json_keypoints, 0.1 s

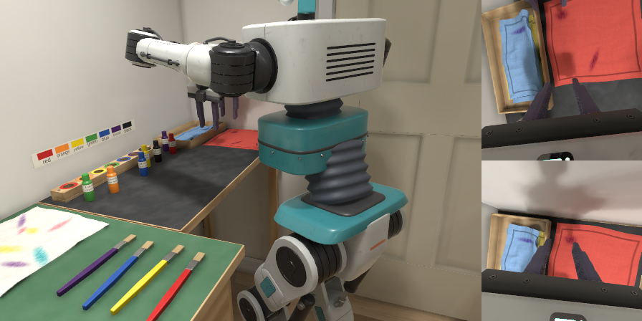R 655 -150 85, 26 -15 -95, -85 -50 -16, 48. L 564 6 83, 25 -17 -95, -86 -50 -14, 48. Base. Camera -541 647 397, 77 -54 -34, -59 -80 -5
{"right": {"points": [623.7, -132.6, 199.2, 684.2, -133.1, 90.2, 626.3, -167.0, 79.4]}, "left": {"points": [533.5, 25.8, 197.6, 534.5, -11.3, 78.5, 592.9, 22.7, 87.9]}, "base": [0.0, 0.0, 0.000]}

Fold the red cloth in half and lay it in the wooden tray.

{"right": {"points": [608.6, -147.7, 191.2, 661.6, -154.0, 78.5, 602.9, -187.8, 73.2]}, "left": {"points": [519.1, 9.3, 190.4, 513.2, -32.3, 72.9, 572.0, 2.0, 77.6]}, "base": [0.0, 0.1, 0.000]}
